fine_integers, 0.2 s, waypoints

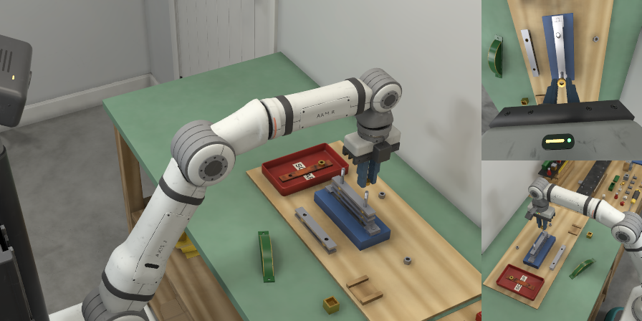R 634 -24 159, 0 0 -100, 100 1 0, 16. Base. Camera -149 -980 1154, 36 70 -62, 89 -46 -1
63422,-2357,15853,-22078,-22281,-19,1575,0,0,0

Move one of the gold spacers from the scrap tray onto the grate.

63521,-2842,15127,-22043,-22417,12,20,-34,4,-3
